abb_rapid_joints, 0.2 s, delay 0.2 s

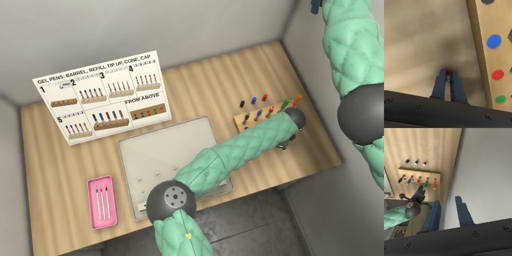R joints 108 -13 114 46 51 101 -46, 993 -385 413, -30 -8 -95, 28 -96 -1, 30. L joints 83 3 -108 81 85 -71 133, 744 -219 16, 0 0 -100, 80 -60 0, 11. Torso joints 724. Base. Camera 534 220 1068, 34 -14 -93, -38 -92 0
T_ROB_R: MoveAbsJ [107.8,-13.0,114.1,45.9,51.4,100.6,-46.1], vmax, fine, tool0;
T_ROB_R: g_MoveTo 29.6;
T_ROB_L: MoveAbsJ [83.0,3.3,-107.6,80.8,85.0,-71.2,132.6], vmax, fine, tool0;
T_ROB_L: g_MoveTo 10.8;
Set_torso [723.8];
Set_base [0.0,0.0,0.0];

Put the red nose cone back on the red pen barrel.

T_ROB_L: MoveAbsJ [83.9,3.7,-106.7,81.7,85.5,-72.3,132.8], vmax, fine, tool0;
T_ROB_L: g_MoveTo 8.2;
